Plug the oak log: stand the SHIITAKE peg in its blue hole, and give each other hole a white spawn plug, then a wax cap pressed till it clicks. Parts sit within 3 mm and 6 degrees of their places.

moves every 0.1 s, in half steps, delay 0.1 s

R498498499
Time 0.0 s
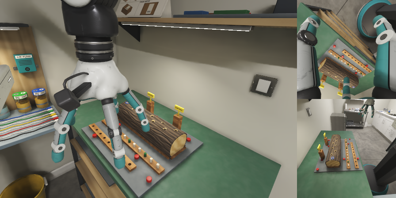C526 R481547313500600500448500585158t500410647i585472647m553573647r447573647l415472647e400426333

R498502499
R498510499e500512500
R497522501e499526502
R497534501e497538501
R500542500e500542500
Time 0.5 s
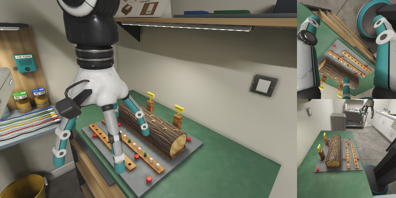C526 R481551313500600500448500585158t500410647i585472647m553573647r447573647l415472647e400429333

R500552500e505544498
R498550499e505544498
R498544499e500542500
R498540499e500542500
R498540499e500542500
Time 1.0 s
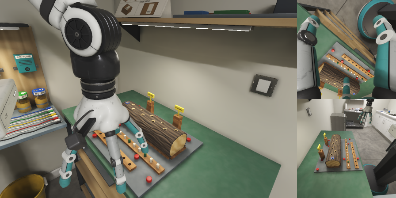C526 R481564313500600500448500585158t500410647i585472647m553573647r447573647l415472647e401441333

R498540499e500542500
R497540501e500542500
R497540501e500542500
R498540499e500542500
R500538500e500542500
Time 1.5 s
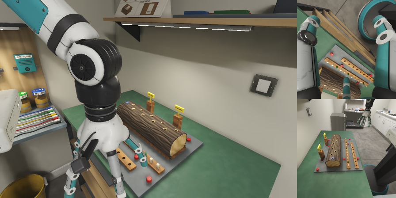C526 R481576313500600500448500585158t500410647i585472647m553573647r447573647l415472647e401452333

R500540500e500542500
R498540499e500542500
R498540499e498540499
R498538499e497540501
R497534501e496540500
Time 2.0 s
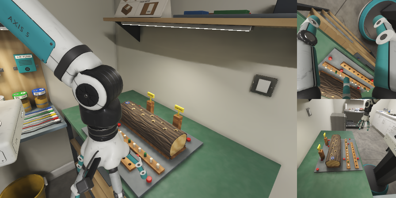C526 R481587313500600500448500585158t500410647i585472647m553573647r447573647l415472647e401464333

R497526501e492538502
R500514500e495524502
hold
R498500499
hold
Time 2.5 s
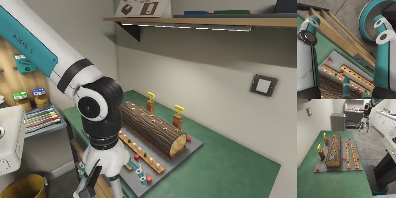C526 R481592313500600500448500585158t500410647i585472647m553573647r447573647l415472647e400471333

hold
hold
B502498502
B508490512
B518477526
B528466539
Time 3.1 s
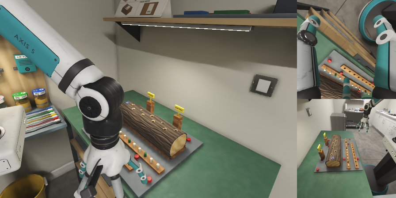C526 R482591314500600500447500585158t500410647i585472647m553573647r447573647l415472647e402471333

B534461546
B533462545
B528468538
B518478527
B507491512
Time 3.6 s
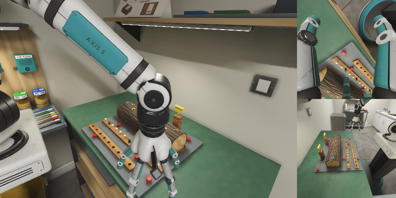C526 R509592326499600500435500576158t500410647i585472647m553573647r447573647l415472647e425471333

hold
hold
hold
hold
hold
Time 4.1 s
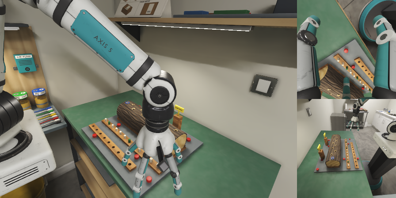C526 R510592328500600500433500574158t500410647i585472647m553573647r447573647l415472647e427471333

hold
hold
hold
R502488513500504500500t500503500i497501500m498497500r502497500l503501500
R507476529500508500500t500507500i493502500m496494500r504494500l507502500
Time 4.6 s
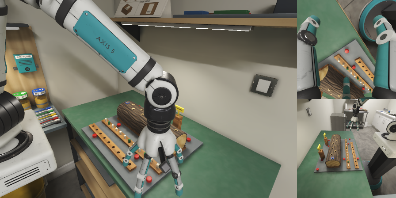C526 R511592328500600500433500574158t500410647i585472647m553573647r447573647l415472647e427471333

R516474554500518500500t500510500i491503500m494492500r506492500l509503500
R524478577500528500500t500511500i490503500m494492500r506492500l510503500
R527482588500532500500t500509500i490503500m494492500r506492500l510503500
R528484586500534500500t500506500i490503500m494492500r506492500l510503500
R525488580500536500500t500505500i490504500m494491500r506491500l510504500
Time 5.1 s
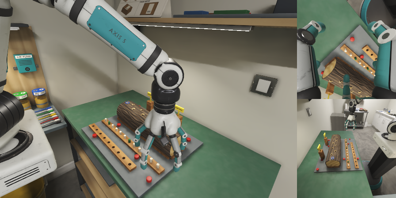C526 R516586344500600499449500586137t500424647i573476647m545562647r455562647l427476647e429471337

R523490574501538498500t500505500i490504500m494491500r506491500l510504500
R520492571503538499500t500506500i490504500m494491500r506491500l510504500
R520492568503536499500t500507500i489503500m493491500r507491500l511503500
R519492565500536500500t500508500i489503500m493491500r507491500l511503500
R519492565500536500500t500509500i489503500m493491500r507491500l511503500
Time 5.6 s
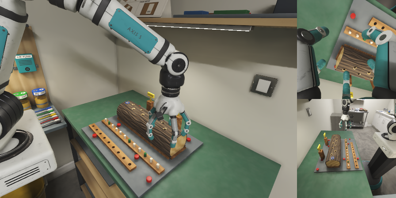C526 R523584365500600500481500598110t500433647i558482647m536549647r464549647l442482647e435474343

R519494565503536499500t500509500i489504500m493491500r507491500l511504500
R518494562503536499500t500509500i489504500m493491500r507491500l511504500
R519492561500538500500t500509500i489504500m493490500r507490500l511504500
R520494563500538500500t500509500i489504500m493490500r507490500l511504500
R521494566501536498500t500510500i488504500m493490500r507490500l512504500
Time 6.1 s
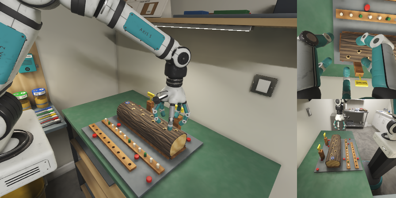C526 R528582383500600499516501599078t500446647i542487647m526536647r474536647l458487647e441479350

R522494567501536498500t500511500i494502500m497495500r504495500l506502500
R521496569500536500500t500511499i494502499m497495499r503495499l506502499
R522498572502536501500t500511499
R525498575503536499500t500502499i497501499m498497499r502497499l503501499
R527498579501536498500t500503499i492502498m495493498r505493498l508502498
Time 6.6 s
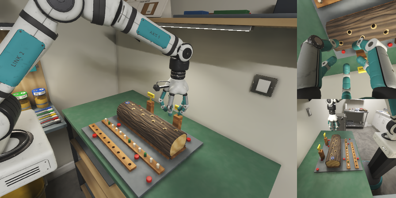C526 R535581402499600499548501588052t500463646i531490647m519526647r481526647l469490647e448486359

R532504584500536500500t500502500i499500500m499500500r501500500l501500500
R533510585500532500500i501499501l499499501
R530518567501524498500t500503501i503499501r498503501l497499501
R523522542501514498500t500499500i501500500m500500501r499500500l499500500
R514514517503506499500t500504499i493502498m496494498r504494498l506502498
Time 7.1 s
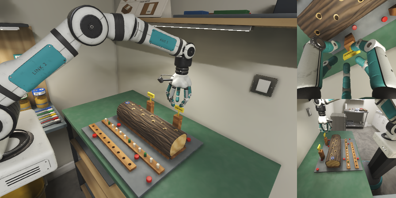C526 R543584424500600499572501569046t500466646i529491647m517525646r483525646l472491647e458500371

Rt500501500i501500500m501500500r500501500l499500500
Ri498500499m499499499r501499499l502501499
Rt500501501i504499501m503503501r498503501l497499501
R498498499
Rt500501500
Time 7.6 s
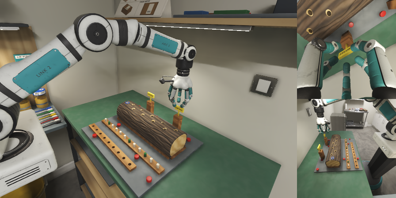C526 R545586426500600500574500567043t500468646i527491646m517523646r483523645l473491646e460504373

hold
R497496496m500501500
hold
hold
hold
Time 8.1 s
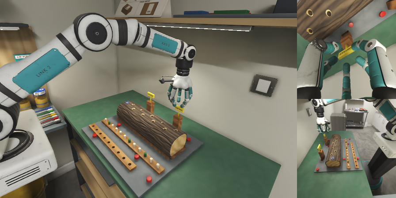C526 R545586426500600500574500567045t500469646i529491646m518525646r482525646l471491646e460503373

R499514497t500503500i497501500m498498500r501498500l502501500
R500528496t500503499i496501499m498497499r502497499l504501499
R501528494t500501500i499500500m500499500r500499500l501500500
R500518496t500503500i498501500m499498500r501498500l502501500
R499510497t500504501i496501501m498497501r502497501l504501501
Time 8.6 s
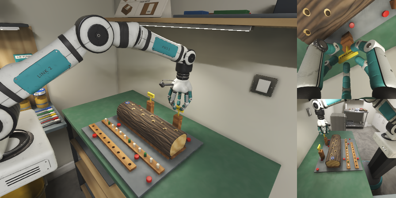C526 R545591425500600500574500567041t500471646i527491646m517523646r483523646l474491646e461504373

R499504497i496501500
R499502497t500505500i495501500m497496500r503497500l505501500
Rt500506500i495502500m497496500r503496500l506502500
R499500497i495502500m497496500r503496500l506502500
R499502497t500505500i495502500m497496500r503496500l505502500
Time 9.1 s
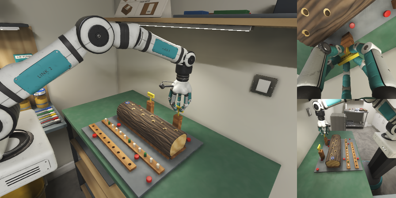C526 R545592425500600500574500567028t500479647i521493647m514519647r487519647l480493647e461505373

Rt500505500i495502500m497495500r503495500l506502500
R498502499t500505500i495502500m496495500r500499500l506502500
Rt500505499i494502499m500500499l506503499
R499502497t500505500i494503499l507503499
R499502497t500505500i494503499l507503499
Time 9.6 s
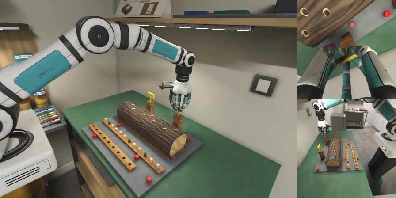C526 R545593425500600500574500567020t500486646i515494647m511516647r488517647l486495648e461505373

R499502497t500505500i494503499l507503499
Rt500506499i494503499l508504501
Rt500506499i493503499l508503500
Rt500506499i492503501
Rt500504498i491503499m499497499r502496498l509503496
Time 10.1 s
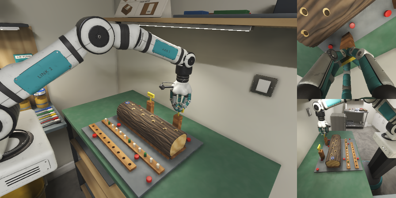C526 R545593425500600500574500567019t500490648i511497649m512518647r488518647l490497651e461505373

R499498497t500505496i492502494m498495498r503493497l511503494
R499480497
R497458496i494502493l510503494
R495444497i494502495m498495498l509504495
R489444496
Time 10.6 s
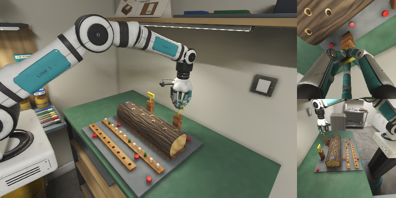C526 R545588425500600500574500567018t500491647i510497648m512518647r489518647l491497650e461504373

R468458505
R444476515t500504497
R422486530i494503496l508504495
R407490540
R401494546
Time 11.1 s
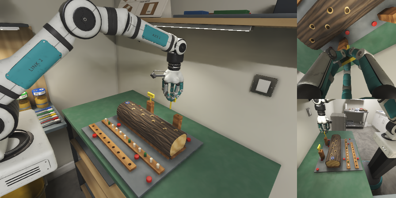C526 R532580430500600500574500567018t500491646i510497647m511518647r489518647l491497650e452495372

R403496547t500504498i495503497
R405498548l508505496
R405498548t500503498
R405500548l507505496
R405500548
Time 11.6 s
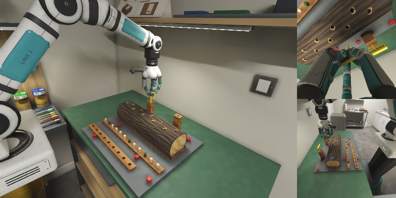C526 R506580444500600500574500567018t500490646i510497647m511518647r489518647l491497650e439486374

R406502546
R406504546
R409508546
R414512544
R437518532i496503497
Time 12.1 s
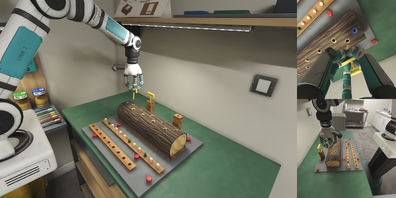C526 R480582457500600500574500567018t500490646i510497647m511518647r489518647l491497650e428483377

R461520517l506506496
R483514506
Rt500503497
hold
hold
Rt500503498
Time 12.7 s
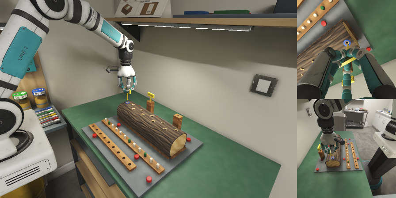C526 R473585462500600500574500567018t500490645i510497647m511518647r489518647l491498650e425484380

hold
hold
R500498496
hold
R500496496
hold
hold
hold
Rt500502498i496504497l505506497
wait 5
Ri497504498
hold
hold
hold
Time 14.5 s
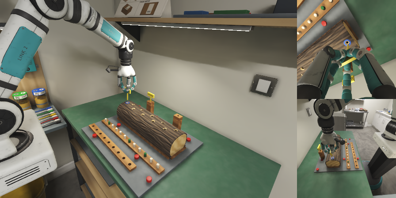C526 R473585461500600500574500567019t500490645i511497647m511518647r489518647l491498650e425483380

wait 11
R500512496
R499524493
R499532493i496504498
R500530496l506506496
R499530497t500503499
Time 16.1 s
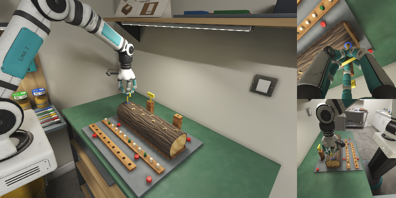C526 R473591461500600500574500567019t500490645i511497647m511518647r489518647l491498650e426484381

R499530497i496503497
R500530496
R500526496t500502499r502494497l505506497
R499516497t500496500i502502499m500498499r500497498l498504499
R499506497t500485500i513498500m503503499r496502499l485500499
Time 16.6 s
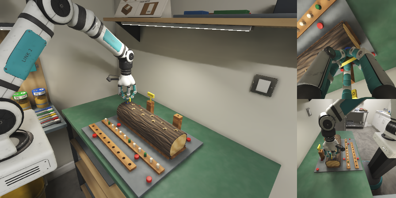C526 R473599461500600500574500567019t500490645i511497647m511518647r490518647l491498650e428487383

Rt500479500i520496500m506506500r493506500l477497499
Rt500482501i520495501m506506501r493506501l474495500
Ri513496500r494505500l482494497
Rt500497500i505498500m502502500r498502500l495496498
Rt500501500i500499500l501498499
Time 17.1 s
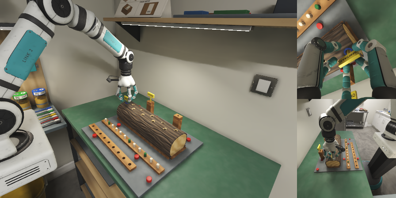C526 R473599461500600500574500567045t500468646i531492647m517524647r482524647l467493647e428487384

R500484496l503500500
R500462496t500499501i500499500l500499500
R496450495500498500500t500500501i497500500m498497500r502497500l503500500
R490454492500496500500t500504500i493501500m497496500r503496500l506501500
R479476484502488501500t500508500i490503500l510502500
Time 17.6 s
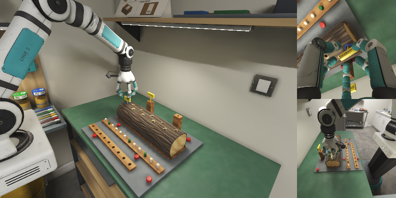C526 R472592460500600500573500568043t500468647i529491647m517523646r483523647l469491647e426485381

R465500476503480504500t500510500i494501500m497496500r503496500l506501500
R458518472503472504500t500504500i494501499m497496500r503496500l506501499
R458524472504466502500t500504500m497496500r503496500l505501499
R460526473504464502500t500502499i494502498m497496498r503496498l507502498
R463526475504464505500t500501500i499501500m499499500r501499500l501500500
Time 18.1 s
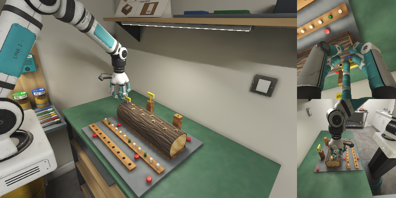C526 R463594455498600502555499583027t500478646i520493646m513517647r487517647l479493646e422480376

R465526476504462505500t500501499i498501499m498498499r502498499l502500499
R467526477504462505500t500505498i494502497m496494497r505494497l506502497
R469526478503464504500t500500501i499500500m500499500r500499500l501500500
R469528478503464504500t500503499i495501498m498496498r502496498l504502498
R469530478504464505500t500498501i504499502m502504502r497503502l496499502
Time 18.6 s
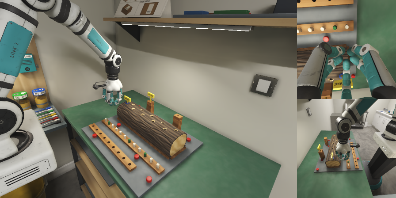C526 R453602449493600504523498597019t500481646i516495645m510513645r490513645l484495645e420479374

R470532476504464505500t500499501i504499502m502503502r498503502
R470536476504464505500
R469544478505464503500
R475548484504470502500
R485544490501480503500
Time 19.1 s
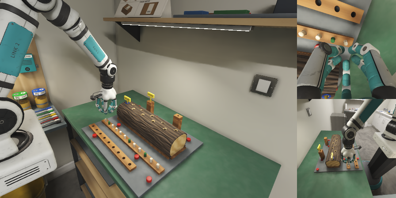C526 R445613444488599504490494599024t500480647i519494647m512516647r488516647l481494646e420479376

R494530494501488503500
R498512495
hold
R499498497
hold
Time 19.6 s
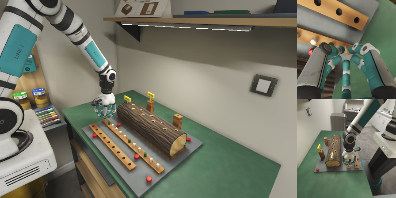C526 R443619443487599504482494598024t500480647i519494647m512516647r488516647l481494646e421481379

R501508498
R501520498
R500528500
R500530500501502498500t500501500
R499522497t500504500i496501500m498497500r503497500l503501500
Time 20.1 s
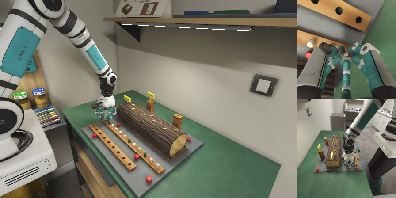C526 R444624444487599504482494598024t500480647i519494647m512516647r488516647l481494646e422483381

R499510497t500505500i495501500m497496500r503496500l506502500
Rt500505500i495502500m497496500r503496500l509503500
Rt500505500i495502500m497496500r503495500l504501500
Rt500505500i495502500m497496500r503495500l505501500
Rt500503499i496501498m497496498r503496498l504501498
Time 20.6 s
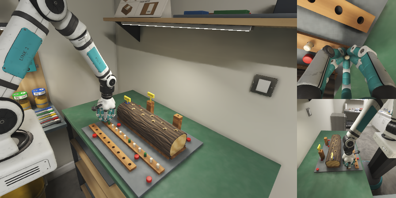C526 R443626444487599504483494598012t500486647i514496647m509512647r492511647l487496647e423485383

Rt500506496i491503494m494492494r506492494l509503495
R501488498t500510494i486504491m491488491r509488491l514505491
R503470499t500510494i486505491r509488491l514505491
R515452501
R530438507i487504492
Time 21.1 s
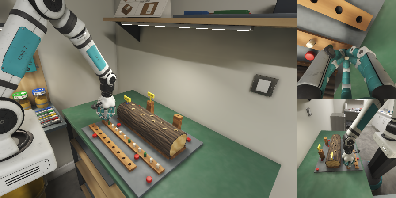C526 R444622444487599504483494598007t500489646i511496646m507510646r493509646l489496646e422484382

R548428513
R561418518
R566414521
R571412521
R573416522
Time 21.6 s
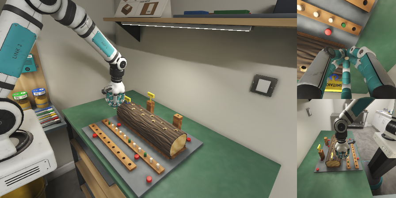C526 R459601449487599504483494598007t500489646i511496646m507510646r493509646l489496646e423480375

R576420524
R577434522
R579452523
R565488520
R543530512
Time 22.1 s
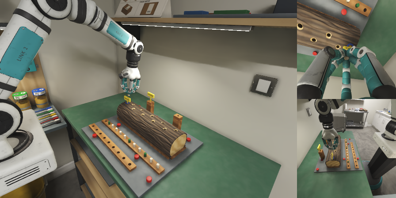C526 R480584456487599504483494598007t500489646i511496646m507510646r493509646l489496646e430483377

R522554505
R509558500
R502542496
R500518496
hold
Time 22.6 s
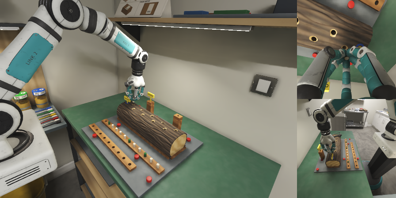C526 R484597457487599504483494598007t500489646i511496646m507510646r493509646l489496646e436490382

hold
R499500497
R499510497
R499520497t500507496i490503495m495491495r506492494l511504494
R499524497t500502499i497501498m498497498r502497498l504501498
R499522497t500499500i501500500m500501500r500501500l499500500
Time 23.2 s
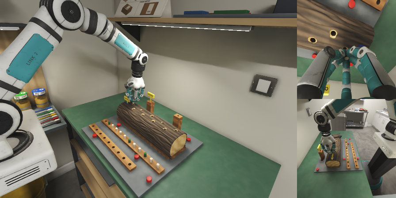C526 R484599457487599504483494598007t500489646i511496646m507510646r493509646l489496646e436491383

R499512497
Rt500499500m500501500r500501500
Ri501500499m500500499r499500499l499500499
Rt500497499i503499499m502502499r498502499l497499499
Rt500495499i505498499m503503499r497504499l495498499
